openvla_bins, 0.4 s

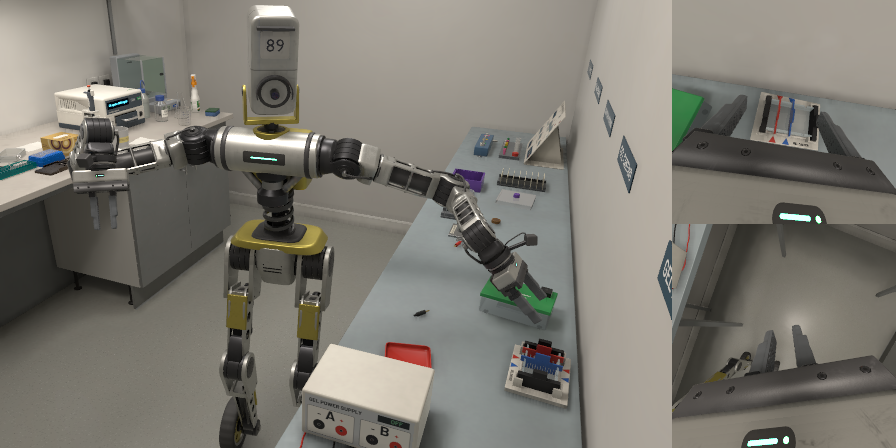R -516 0 1222, 9 100 -1, -96 8 -27, 24. L 461 186 1247, 65 76 1, -41 36 -84, 98. Base. Camera 833, 3 -91 -41

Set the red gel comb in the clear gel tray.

128 128 128 128 128 128 56 118 109 124 128 128 129 232 128 128 128
